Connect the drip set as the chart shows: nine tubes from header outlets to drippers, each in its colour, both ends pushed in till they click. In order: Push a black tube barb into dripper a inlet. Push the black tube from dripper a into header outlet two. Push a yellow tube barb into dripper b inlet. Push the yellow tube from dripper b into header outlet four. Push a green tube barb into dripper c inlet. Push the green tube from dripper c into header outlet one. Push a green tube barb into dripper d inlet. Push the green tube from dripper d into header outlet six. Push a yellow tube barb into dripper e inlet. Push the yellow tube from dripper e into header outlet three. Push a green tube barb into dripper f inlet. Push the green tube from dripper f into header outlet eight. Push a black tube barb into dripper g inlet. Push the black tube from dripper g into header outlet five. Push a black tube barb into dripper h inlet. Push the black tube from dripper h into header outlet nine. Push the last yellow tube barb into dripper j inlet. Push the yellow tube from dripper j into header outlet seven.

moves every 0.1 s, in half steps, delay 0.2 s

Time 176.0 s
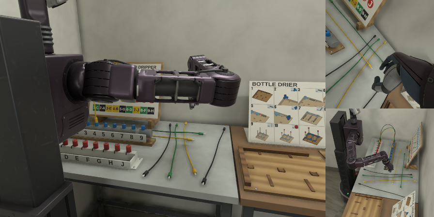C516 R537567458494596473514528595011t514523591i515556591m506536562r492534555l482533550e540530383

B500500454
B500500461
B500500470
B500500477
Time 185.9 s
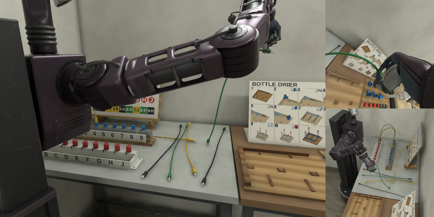C516 R586508429526597499553487584002t515528590i515548592m506538552r491536547l482535543e537505361

R496500502
Re502496496
hold
Re502492492
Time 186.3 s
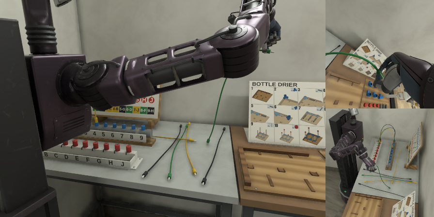C516 R586508430526597499553487584002t515528590i515548592m506538552r491536547l482535543e537505361

R498500498e501490490
Re501486488
Re501486488
Re499486488
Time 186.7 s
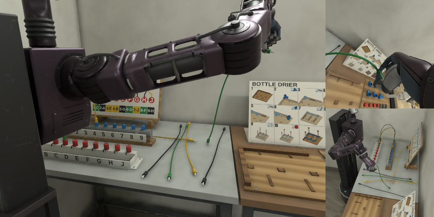C516 R586508430526597499553487584002t515528590i515548592m506538552r491536547l482535543e537503359

Re499484488
Re499482488
Ri503487491e501480488
R496500500e501478488
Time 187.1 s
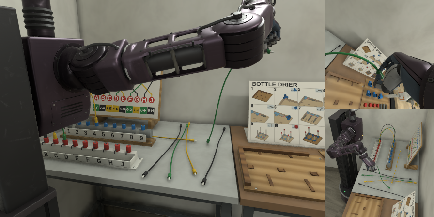C516 R586508430526597499553487584002t515528590i515548592m506538552r491536547l482535543e537499357

Re499474486
Re499476486
Re499474488
R498500500e499470488
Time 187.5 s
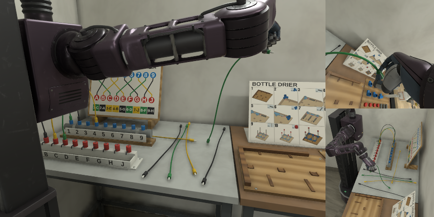C516 R586509430526597499553487584002t515528590i515548592m506538552r491536547l482535543e537494354

Re497468488
Re499472490
Re497472490
Re498470492
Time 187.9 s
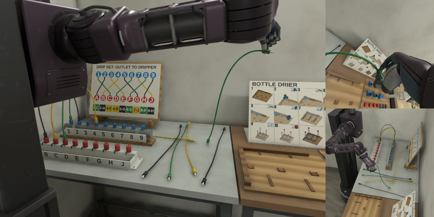C516 R586509430526597499553487584002t515528590i515548592m506538552r491536547l482535543e536488352

Re498472492
Re500478494
Re500478494
Re500474494
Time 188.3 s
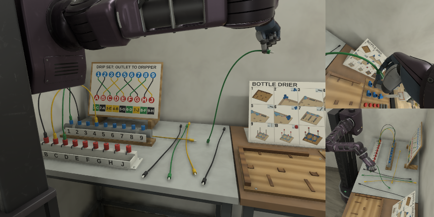C516 R586509430526597499553487584002t515528590i515548592m506538552r491536547l482535543e536482350

Re500470494
Re500466496
Re500464496
R498498500e500462496
